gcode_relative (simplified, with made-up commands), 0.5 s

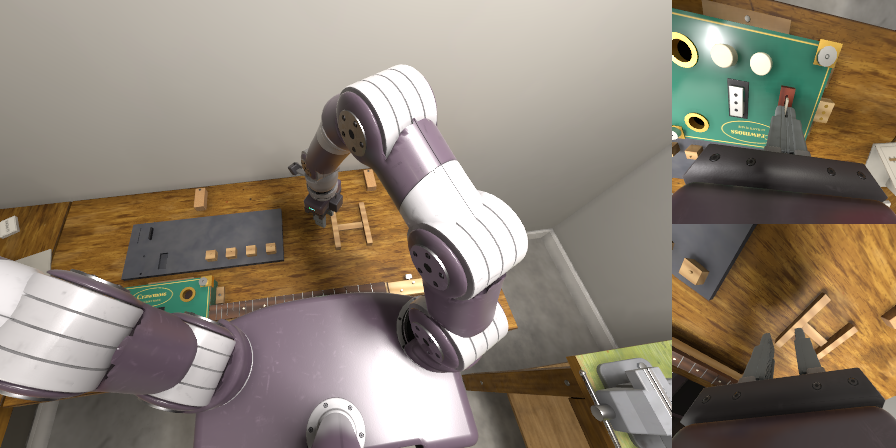R 396 -30 108, 0 0 -100, 80 -60 0, 31. L 194 474 87, 0 -1 -100, 0 100 -1, 2. Base. Camera 6 -7 786, 47 -7 -88, -14 -99 0

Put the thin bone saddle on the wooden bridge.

T2 G91 G1 X6.2 Y-0.7 Z-5.2 A0.1 B-3.1 C0.0 S0.3
